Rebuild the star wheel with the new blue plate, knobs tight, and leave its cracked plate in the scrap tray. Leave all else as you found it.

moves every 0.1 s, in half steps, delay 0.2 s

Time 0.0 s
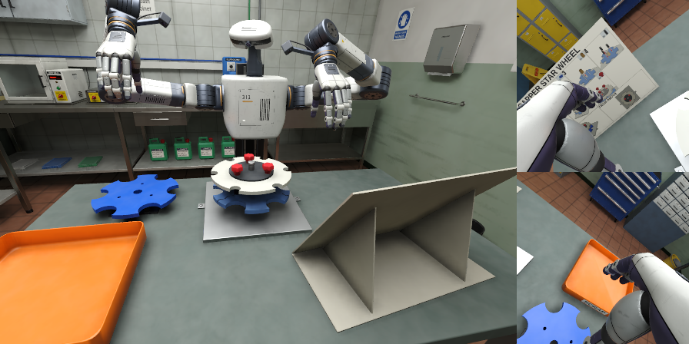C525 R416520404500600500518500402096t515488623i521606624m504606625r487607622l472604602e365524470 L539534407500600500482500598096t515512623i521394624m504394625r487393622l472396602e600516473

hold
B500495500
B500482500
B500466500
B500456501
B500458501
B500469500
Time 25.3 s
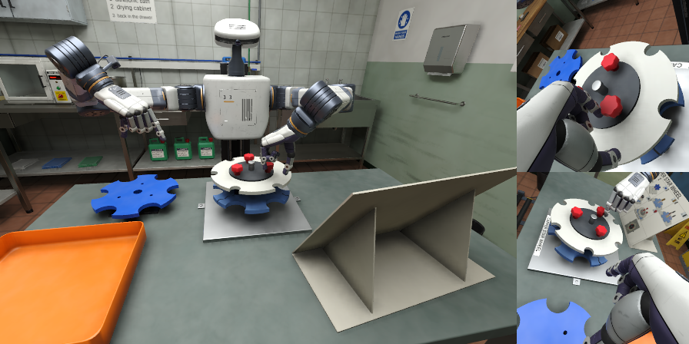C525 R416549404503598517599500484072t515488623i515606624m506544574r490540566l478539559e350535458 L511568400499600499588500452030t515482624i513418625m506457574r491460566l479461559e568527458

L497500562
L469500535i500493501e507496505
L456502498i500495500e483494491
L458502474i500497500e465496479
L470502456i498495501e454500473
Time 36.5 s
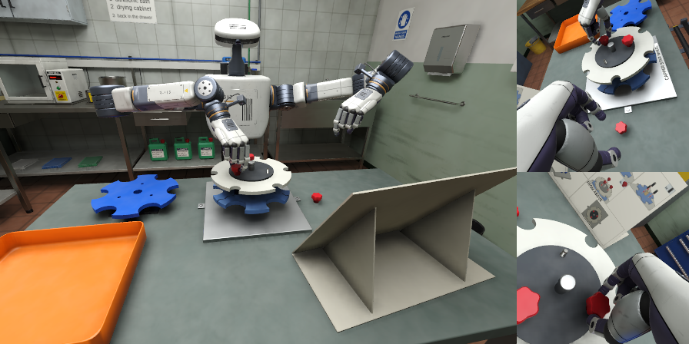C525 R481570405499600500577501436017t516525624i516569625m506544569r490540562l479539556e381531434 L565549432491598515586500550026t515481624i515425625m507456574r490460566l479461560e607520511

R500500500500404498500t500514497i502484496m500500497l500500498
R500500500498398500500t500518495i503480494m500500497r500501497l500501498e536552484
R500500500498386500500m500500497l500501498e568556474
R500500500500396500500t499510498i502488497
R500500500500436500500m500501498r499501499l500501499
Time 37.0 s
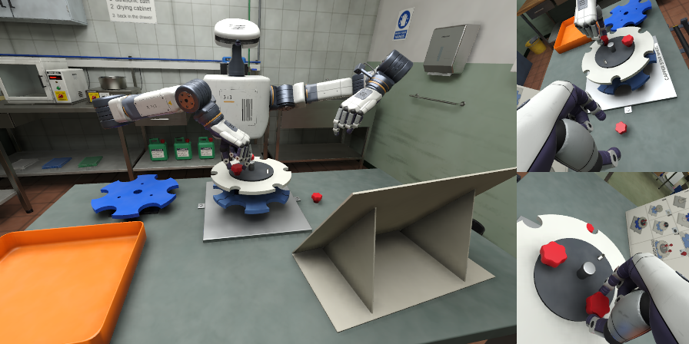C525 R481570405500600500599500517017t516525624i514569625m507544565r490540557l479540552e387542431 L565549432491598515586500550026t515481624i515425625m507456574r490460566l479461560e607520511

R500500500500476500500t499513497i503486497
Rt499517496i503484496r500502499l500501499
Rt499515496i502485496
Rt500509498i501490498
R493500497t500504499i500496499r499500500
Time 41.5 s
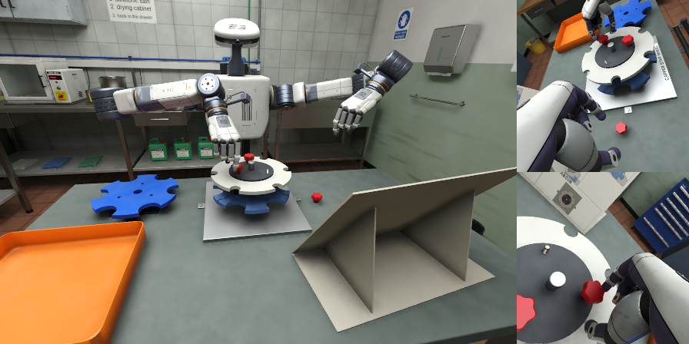C525 R479569407500600500543500410029t515518624i513580625m507543574r490540566l479539559e385533432 L564549432491598515586500550026t515481624i515425625m507456574r490460566l479461560e607519511

Ri502495500
R502500502500500500500i502494500
Ri502492500
Ri502492500
R506498511i502492500
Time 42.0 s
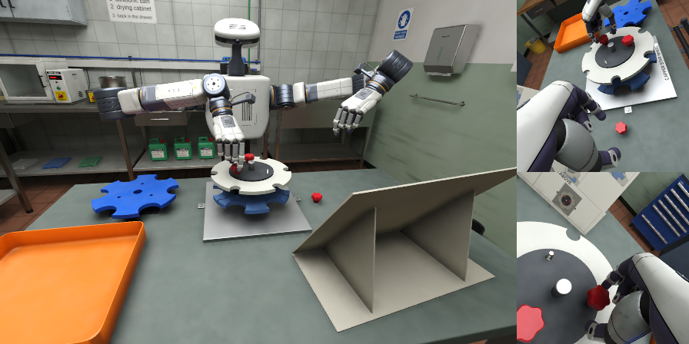C525 R480569407500600500543500410029t515518624i514580626m507543574r490540566l479539559e386533432 L564549432491598515586500550026t515481624i515425625m507456574r490460566l479461560e607519511

R518498526i502491499
R521500539i501490499
R510500545i501488499
R487498538i501487498
R461498523i500489498
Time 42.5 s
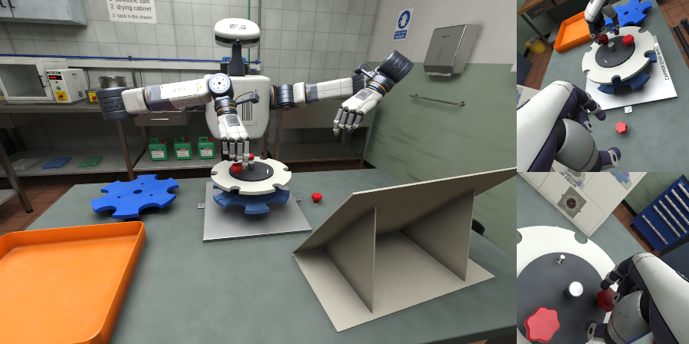C525 R483569412500600500543500410028t515518624i516578626m507543574r490540566l479539559e389532431 L565549432491598515586500550026t515481624i515425625m507456574r490460566l479461560e607519511

R451500501
R453502479i499500500
R468502465i499504501
R491502460i499507502
R514500466i498509502
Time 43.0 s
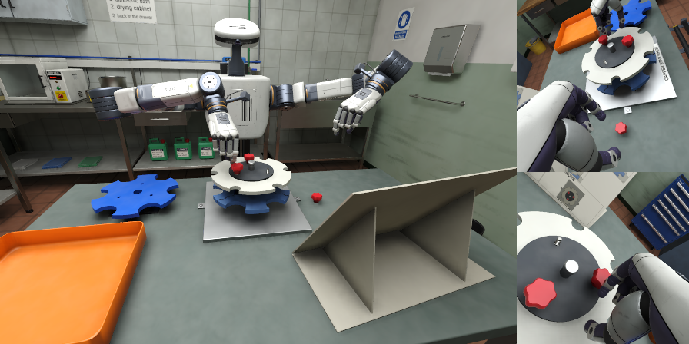C525 R473568412500600500543500410022t515518624i516565623m507543574r490540566l479539559e380534434 L564548432491598515586500550026t515481624i515425625m507456574r490460566l479461560e607519511

R537500478i499511502e533492486
R549500497i499511501
R555500520i500509501
R544500539
R518498546i502496500
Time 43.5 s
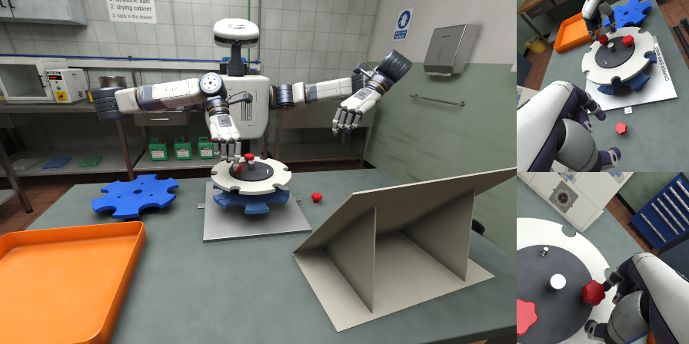C525 R480568408500600500542500409030t515518624i513582626m507543574r490540566l479539559e387533431 L564549431491598515586500550026t515481624i515425625m507456574r490460566l479461560e607520511

R489498539i502494500
R465500522i501493499
R453500503i500491499
R446502482i498491499
R446502463i495494499
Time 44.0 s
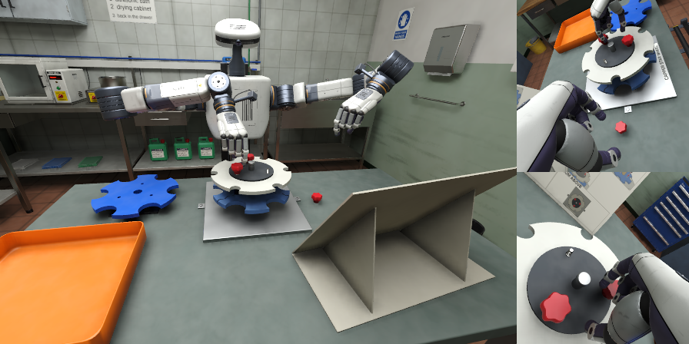C525 R480568416501600500545500411028t515518624i520578626m507543574r490540566l479539559e385533432 L565549432491598515586500550026t515481624i515425625m507456574r490460566l479461560e607520511

R457502457
R481504460i497507501
R514500460i499504501e513494494
R539498465
R553498479i500502500
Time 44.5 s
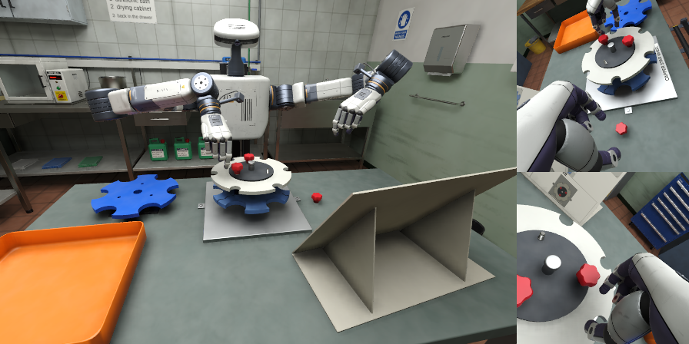C525 R472568407500600500543500410026t515518624i515574625m507543574r490540566l479539559e379534435 L564549432491598515586500550026t515481624i515425625m507456574r490460566l479461560e607520511

R550502495500518500500
R530502502500562500500
R512500502500604500500e596474475
R504500503500622500500e603438485
R500498502498608502500e592418497
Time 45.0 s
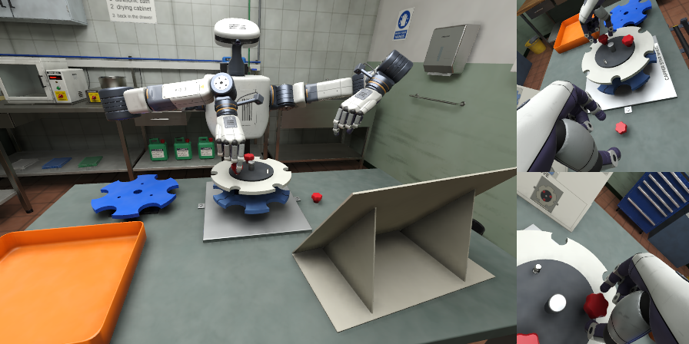C525 R481568405500600501507501400027t515518624i515575625m507543574r490540566l479539559e396531429 L564549432491598515586500550026t515481624i515425625m507456574r490460566l479461560e607519511

R498496500498564502500
R498498500
hold
hold
R500502500500470500500t500503500i500497500e476472510
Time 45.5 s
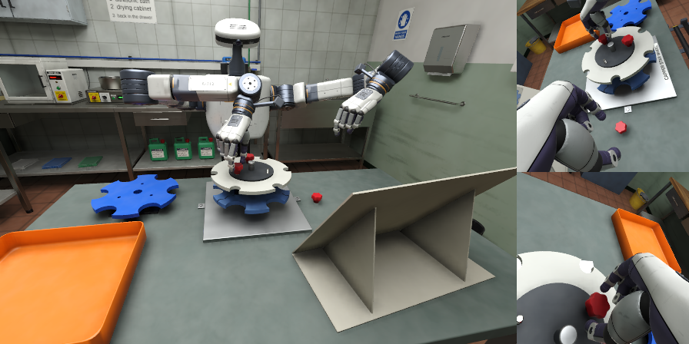C525 R481568405500600500458500409027t515518624i515575625m507543574r490540566l479539559e409521428 L564549432491598515586500550026t515481624i515425625m507456574r490460566l479461560e607520511

R500502500500446500500t500505500i500495500
R498500500500454500500e459482511
R496500501500474500500t500504500i500495500
R500500500500452500500t500503500i500495500
R502500500500414500500t500498500i500498500
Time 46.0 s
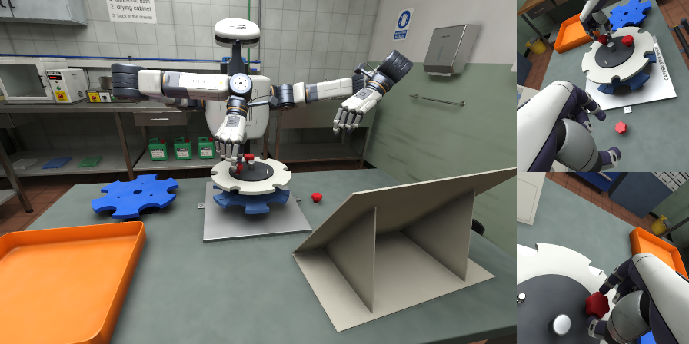C525 R481568405500600500485500401020t515523624i515571625m507543574r490540566l479539559e401517430 L564548432491598515586500550026t515481624i515425625m507456574r490460566l479461560e607520511

R498500500500392500500t500504500i501494499m500500499
R496498499500388498500t501510498i502489497m500500497r500501498l500501498
R498498500500392498500t501517496i503483495r500500497l501500497
R502500500500396498500t500515496m500500497r500500497l501500497
R502498500498400498500t500516496i502481495m500500497r500500497l501500497
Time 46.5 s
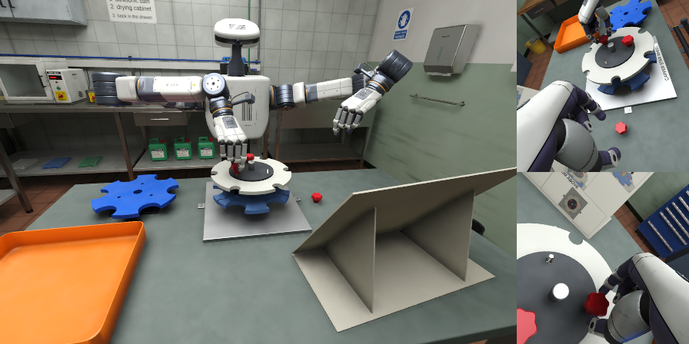C525 R481569405499600500564501424017t516525624i515569625m507543572r490540564l479539557e383525434 L564549432491598515586500550026t515481624i515425625m507456574r490460566l479461560e607520511

R500498502500402498500i502482495m500500497r500500497
R500498500500404498500m500500497r500500497l500500498e512526492
R500498500500402500500m500500497r500500497l500500498
R500498500498400500500
R500500502498394500500m500500497r500501498l500501498e570522474 Le500498500
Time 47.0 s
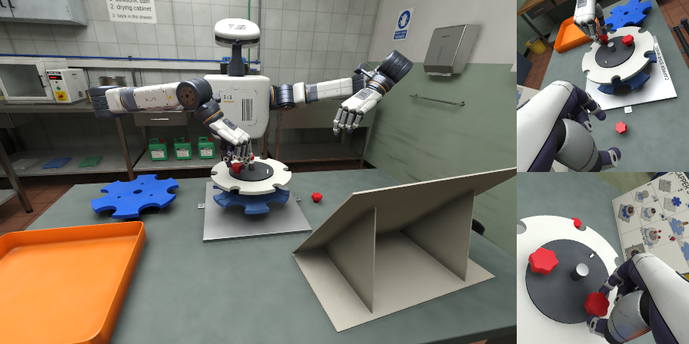C525 R481568404499600500600501498017t516525624i514569625m507543567r490540559l479539554e383533433 L565549432491598515586500550026t515481624i515425625m507456574r490460566l479461560e607520511

R500500502500388500500
R500498502500386500500
R500496502500392500500m500501498r499501499l500501499e601494482
R498486502500430500500
R498472500500472500500
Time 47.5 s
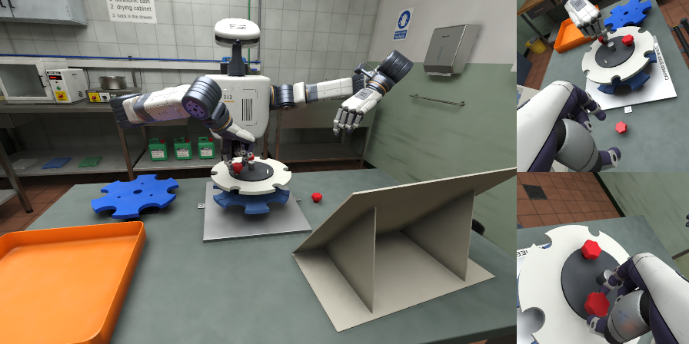C525 R481568405500600500560500580017t515525624i514569625m507544564r490541557l479540551e405536427 L565549432491598515586500550026t515481624i515425625m507456574r490460566l479461560e607519511

R498460500m500501500r500501499l500501500
R498458500
R500472500
R500488500500500502500
hold
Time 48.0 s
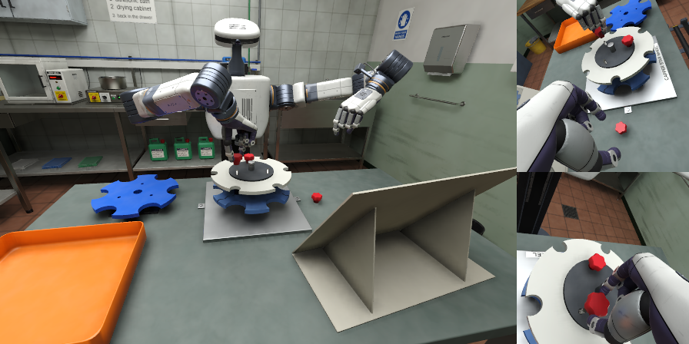C525 R481560405501600500549499587018t515525624i514569625m507545563r490542556l478542551e409532427 L564549432491598515586500550026t515481624i515425625m507456574r490460566l479461560e607519511

hold
hold
R476496489500524500500
R449492478500552500500
R419492466498580500500e375498525
R405496462498594500500e360498539
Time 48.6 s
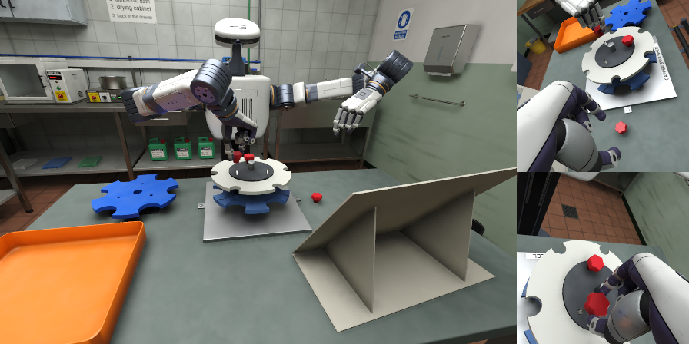C525 R479559403499600500558500581018t515525624i514569625m507545563r490542556l478542551e402532427 L565549432491598515586500550026t515481624i515425625m507456574r490460566l479461560e607519511

R400502459500602500500e360500551
R405508462500602498500e371500561 L496500501
R411532463500604500500 L472506499498504500500
R421552467500604500500 L440506495496508497500
R438576474500602500500 L408508493494512497500e489482472
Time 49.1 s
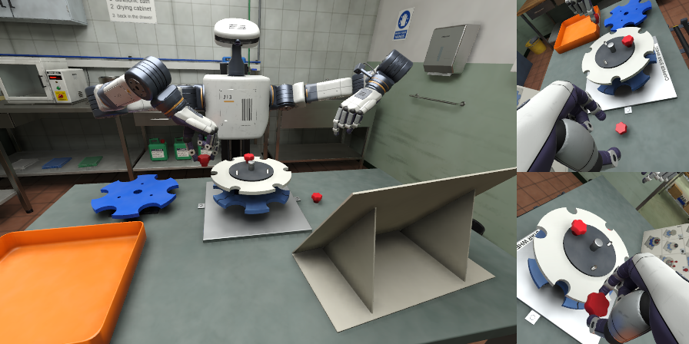C525 R455560394499600500599501511018t515525624i514569625m507545563r490542556l478542551e369532440 L564549432491598515586500550026t515481624i515425625m507456574r490460566l479461560e607520511

R453590481500602500500 L390510492494514497500e484476464
R474594489500598500500 L383510492493516497500e478476453
R487596493500594500500 L381512492493516497500e473478446
R496588497500568500500 L379512492493516497500e467478439
R498580498500542500500 L375514493492518499500e459474435
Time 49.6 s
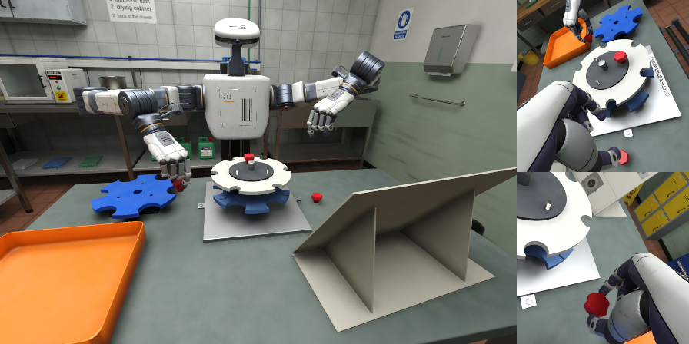C525 R442580389499600501572501431018t515525624i514569625m507545563r490542556l478542551e357535450 L539551430496599511592500540026t515481624i515425625m507456574r490460566l479461560e602515501

R500566498500520500500 L375514493492518499500e454476432
R500554500 L377512493492516499500e449476434
R502540500 L387510493492514499500e447480435
R500530500 L399508493492514500500e448482443
R500516500 L412508494492512500500
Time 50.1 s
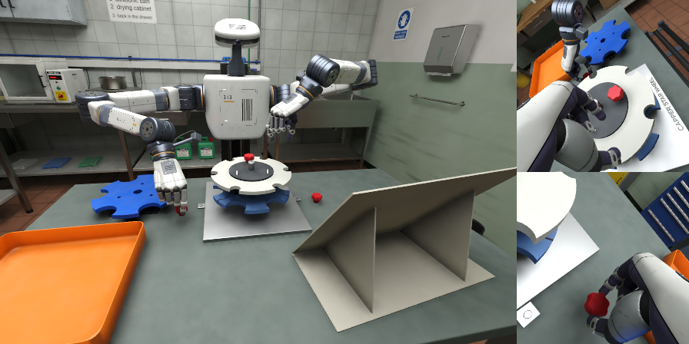C525 R442598388500600501550501414018t515525624i514569625m507545563r490542556l478542551e358540449 L508554428500600505597499526026t515481624i515425625m507456574r490460566l479461560e590508484

L425510496494510499500
R500500500 L449520499
L474530499
L494526499500500502500
hold
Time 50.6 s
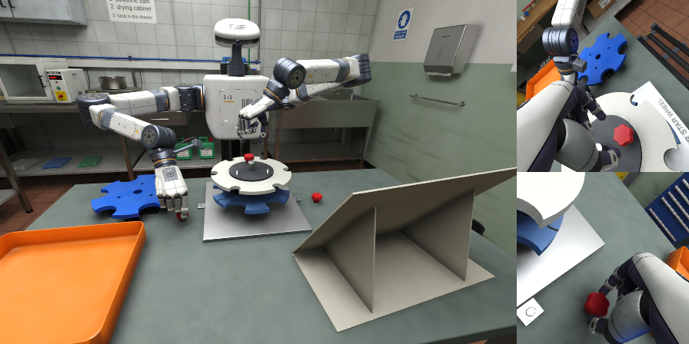C525 R442601388500600501551501414018t515525624i514569625m507545563r490542556l478542551e358541449 L489558427501600500598499518026t515481624i515425625m507456574r490460566l479461560e581507474

hold
hold
Rt501513497i502486497r500501500 L498508500500528500500e495520485
R500498500t500505499i501495499 L500518500500558500500e482542464
Rt500499500i500501500r500499500 L500526498500574500500e472552454
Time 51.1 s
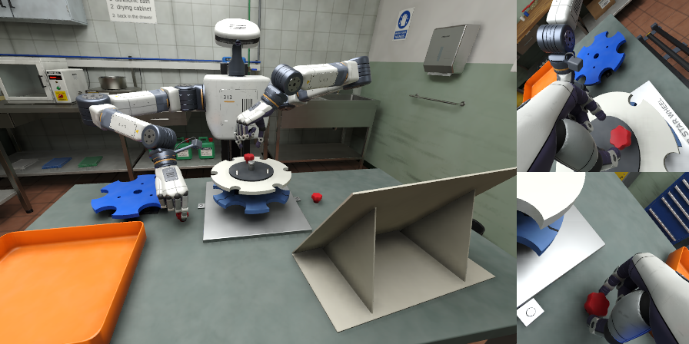C525 R442601388499600501551501414018t515525624i514569625m507545563r490542556l478542551e358541449 L489560427500600500599500517026t515481624i515425625m507456574r490460566l479461560e581509473

R500494498t500497500i500503500r500499500 L500524498500574500500e464548455
R500478500t500495500i500504500 L500524500500574500500e456540455
R500458502500498500500t500495500i500505500m500499505r500499502l500500502 L500522502500576500500e449534456
R500438500500490498500i500503500m500498507r500499506l501498505 L500522502500574500500e447526459
R500422500503482496500m500498508l500499503 L500522500500570500500e446522463
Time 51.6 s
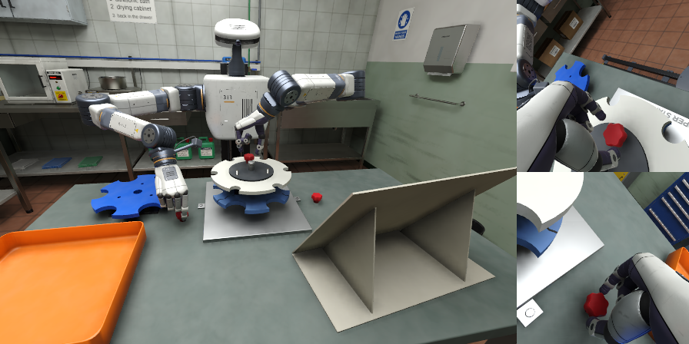C525 R442598388499600501551501414024t515521624i514573625m507545563r490542556l478542551e357540449 L489566427500600500589500455026t515481624i515425625m507456574r490460566l479461560e572520462

R498402500503470494500m499500506l501498505 L498514500500546500500
R496388501505460495500r500500502 L498506500
R491378504505452493500r500500502
R484376509507450493500m500500501r500500502l500500502
R466388520507450493500r500500502
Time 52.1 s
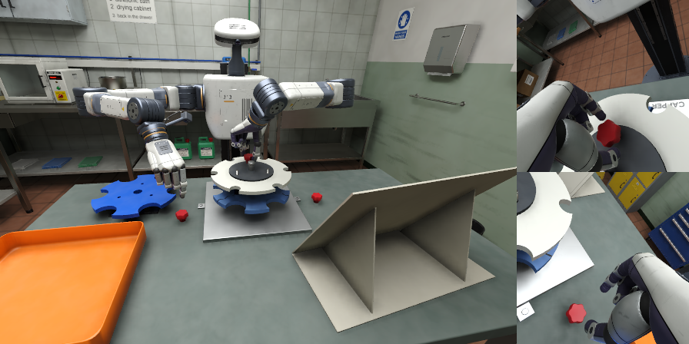C525 R442575389502600504569501428027t515518624i515576625m506544573r490541563l479539558e356533451 L489570427500600500565500424026t515481624i515425625m507456574r490460566l479461560e564523457

R450402529507452493500m500500501r500500502
R436428539507456495500
R431452544509460496500
R431478544509466498500
R438494539506470499500
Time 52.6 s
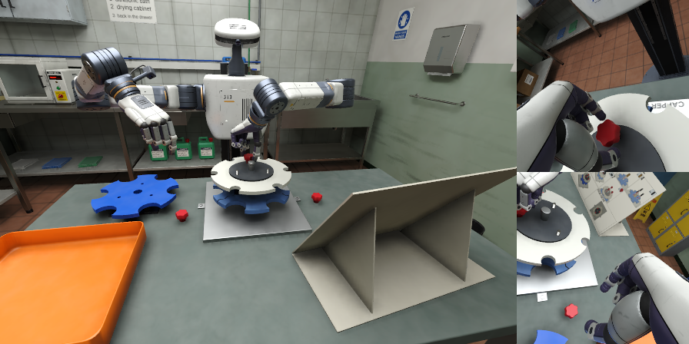C525 R431550396505599511592500462027t515518624i515576625m506543574r490541566l479539559e353530455 L489570427500600500565500424026t515481624i515425625m507456574r490460566l479461560e564523457

R447502531506476499500
R459502525506482501500
R477502514504490501500
hold
R500500500
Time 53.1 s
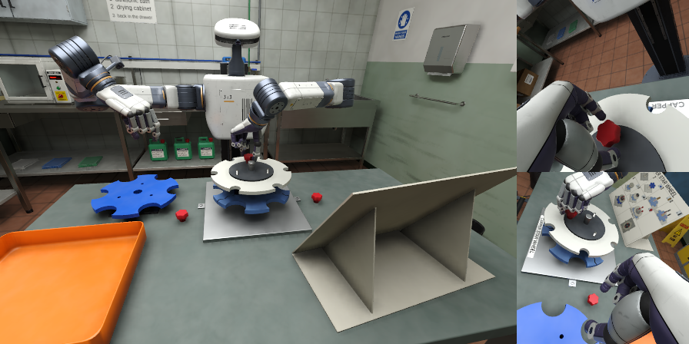C525 R417548404503599517598500483027t515518624i515576625m506543574r490541566l479539559e349532459 L489570427500600500565500424026t515481624i515425625m507456574r490460566l479461560e564523457

R500500500
hold
Lt500496500i500504500
hold
Lt500496500i500504500
Lt500497500i500504500
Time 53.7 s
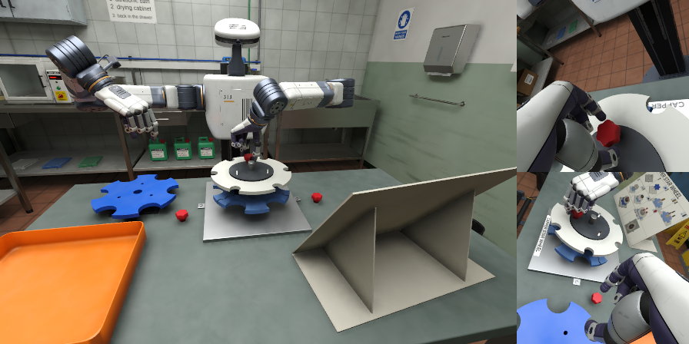C525 R417548405503598517599500483027t515518624i515576625m506543574r490541566l479539559e349532459 L489570427500600500565500424022t515479624i515428625m507456574r490460566l479461560e564523457

Lt500497500i500504500
hold
Lt501488497i502512497m500500498r500500498l500500498
Lt502478494i503521494m500500497r500500497l501500497
L500500500500474500500t502475493i503524492m500500497r500500497
L500500500500428498500t502475493i503525492m500500497r500500497l501499497e557486535
L502500500500390500500t502475492m500500497r500500497
L502500500498374500500t502478494i503521494m500500497r500500497l500500498e581456568
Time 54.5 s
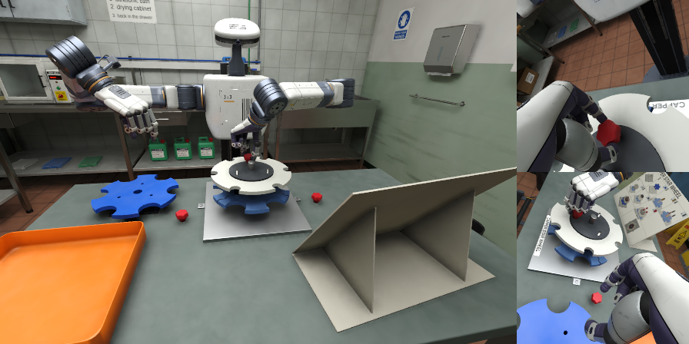C525 R417549404503598517599500483027t515518624i515576625m506543574r490541566l479539559e349532459 L489570427500600500574500433017t515476624i515432625m507456571r490460563l479461557e569522459

L500500500500382502500t503476493i504523493m500500497r500500497l500500498e559438566
Re500494502 L500500500500394502500t503475493i504525492m500500497l500500498
L500500500500406502500t504475492m500500497r500499498l500499498
L500498500500434502500m500500497l500499498
L500498500500468500500
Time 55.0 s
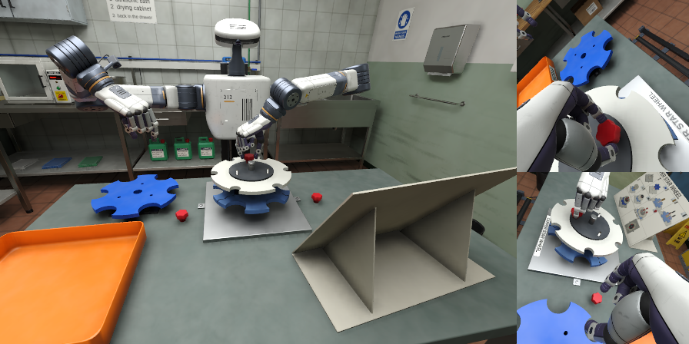C525 R417549405503598517599500483027t515518624i515576625m506543574r490541566l479539559e349531460 L489570427500600500597500525016t514475624i515432625m507456566r490460558l479460553e581507474

L500500500500492500500m500499498r499499499l500499499
hold
hold
L507500503t502483496i503516496e503492507
L517500505t501496499i501504499e512498512
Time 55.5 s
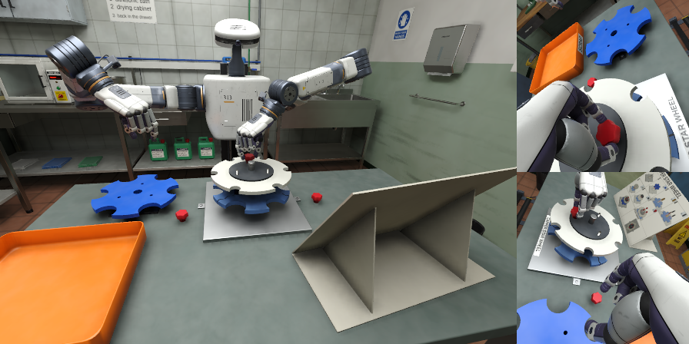C525 R417548404503598517599500483027t515518624i515576625m506543574r490541566l479539559e349531460 L489569427500600500589500545017t514475624i514431625m507455562r490458557l478458551e580502476

L533500496500504498500t500502500i500499500e522514512
L546500484500508498500t500506500i500500499e527530509
L549502487500510500500t499510500i500501499m500501502r500501501l500501501e528530511
L546502505500510500500t500506500i501504499m500501506r500500503l501502503
L527500528500510500500m500502507r500501503l501503503
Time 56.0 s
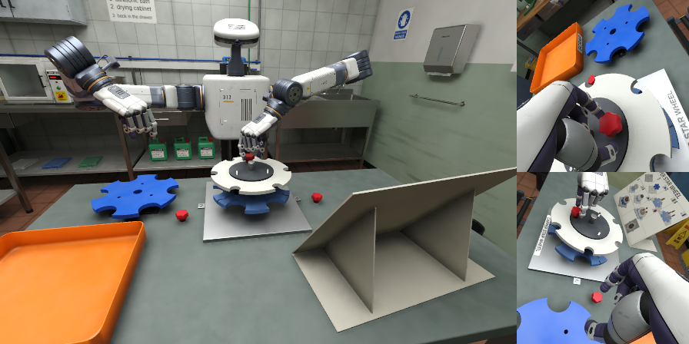C525 R416549404503598517599500483027t515518624i515576625m506543574r490541566l479539559e349531460 L495569425500600500591500542024t514477624i514421626m507455562r490458557l478458551e585506479

L508498544500510498500t501501501i502505500m499501507r500501507l501501505
L486500550502512498500i503505500m499500506
L466500549502514498500l500500502
L457502522502514500500i501494501r500500502l500500502
L458504494500512500500i500492501m500499501e473496471
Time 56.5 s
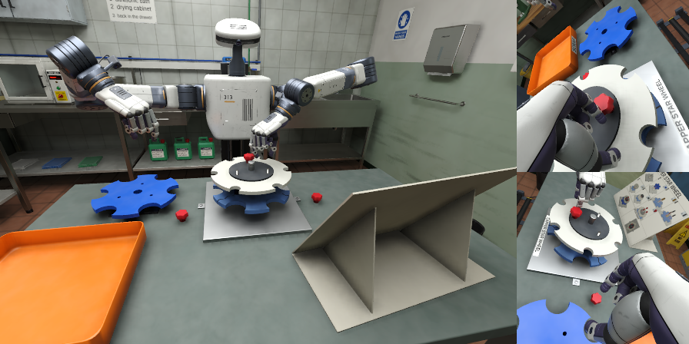C525 R418548405503598517599500483027t515518624i515576625m506543574r490541566l479539559e349531460 L499569432500600500594500535022t515482625i516433624m506457573r490460564l479461557e589507483

L474502467500510500500i499494501e472502466
L490500453500510500500i498494501l500500501e477512469
L510500447500510500500i498495501
L528502450500510500500i498501500
L540500471500508500500i498505499
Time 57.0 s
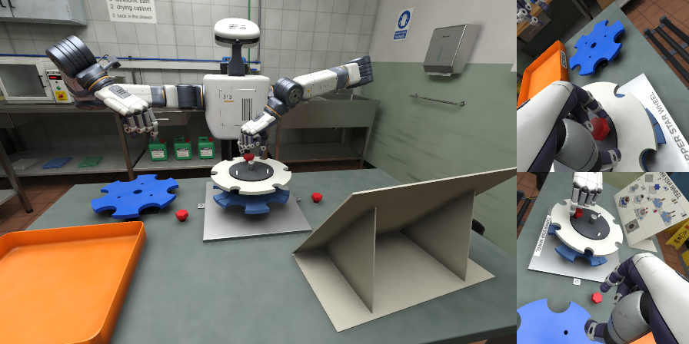C525 R417548405503599517599500483027t515518624i515576625m506543574r490541566l479539559e349531460 L492569428500600500597500525029t515482625i516420626m506456574r490460566l478461559e584510475

L542500496500508500500i499506499
L530498522500510500500i500506499
L517500540500510500500i501507500
L499500551500512498500i502507500e513494517
L477502557502514498500i501502500e499490504
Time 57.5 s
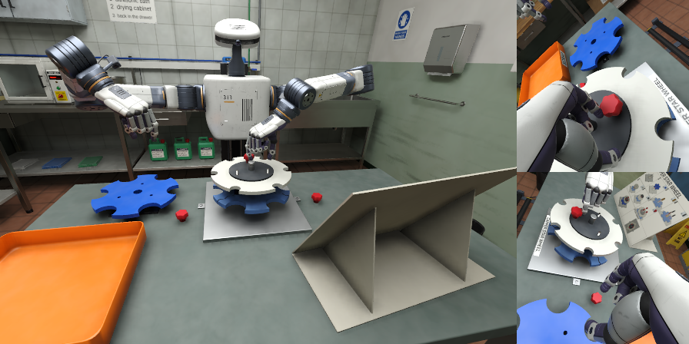C525 R417549404503598517599500483027t515518624i515576625m506543574r490541566l479539559e349531460 L500569424500600499598500518028t515482625i513422625m506456574r490460566l478461559e588514478

L461500533500514498500
L457502504502512500500i500493501
L464502475502510500500i500492501
L478502455500510500500i499490501
L499500443498510500500i497489501
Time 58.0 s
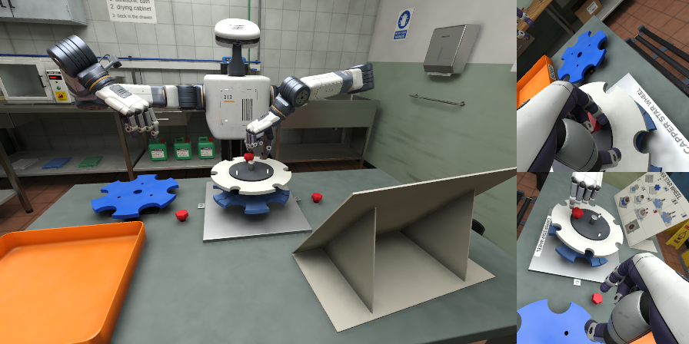C525 R417548405503598517599500483027t515518624i515576625m506543574r490541566l479539559e349531460 L494569432500600500600500508023t515482625i517432624m506456574r490460566l478461559e585513475

L515502442500508500500i498497500
L532504461500508500500i498503500e497510493
L539500487500508500500i499505500
L536498515498510500500i499506500
L524498535500510500500i501508500
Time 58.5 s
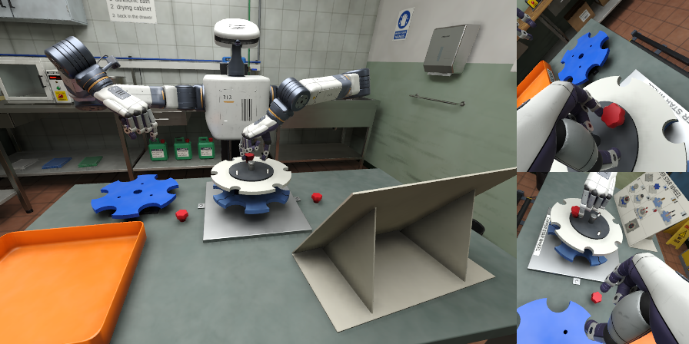C525 R417549404503598517599500483027t515518624i515576625m506543574r490541566l479539559e349531460 L496569421500600500600500499030t515482625i514418626m506456574r490460566l478461559e583517471

L507500550502512500500i502509500
L489500561502514498500i502505500
L469502545500514498500i500496501
L459502515500512498500i500492501e475490479
L459502482500512500500i500493500
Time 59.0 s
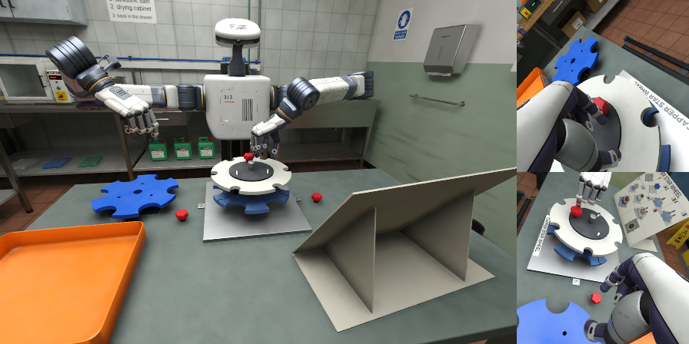C525 R417548405503598517599500483027t515518624i515576625m506543574r490541566l479539559e349531460 L500568430500600500600500491023t515482625i515431625m506456574r490460566l478461559e586517474

L468500464500510500500i499493500
L482500466i498492500
L494502479i497499500
Li498502500
Li499504500
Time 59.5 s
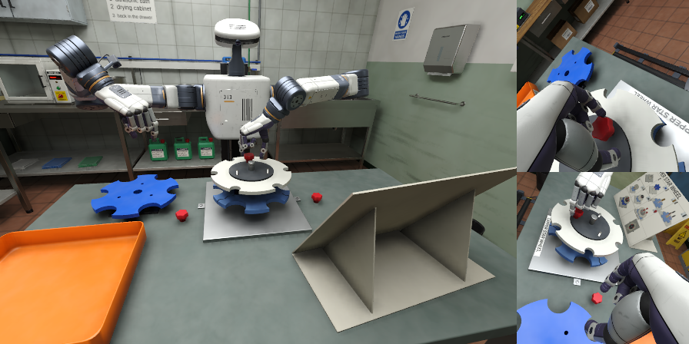C525 R417548405503598517599500483027t515518624i515576625m506543574r490541566l479539559e349531460 L492569427500600500599500483029t515482625i516420625m506456574r490460566l478461559e579517468

Li500505500
L504500489500500500500i500506500
L510500469i500507499
L521500463i501508499
L533500474i501510499
